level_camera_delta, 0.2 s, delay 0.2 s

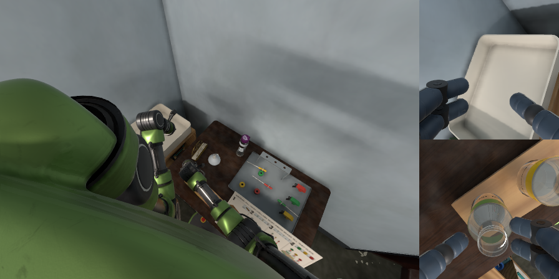R -106 908 295, 2 100 -4, 30 -4 -95, 40, tips 0 -29 145, 12 28 146, -12 28 146. L -232 632 489, -31 63 71, 72 65 -25, 40, tips 0 29 145, 12 -28 146, -12 -27 147. Base. Camera 1043, 0 86 52, 100 0 0

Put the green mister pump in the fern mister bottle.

R511452505492522506493t500504500i500496500m500496500 L500500500500500500501t500500500i500500500m500500499 B500500500
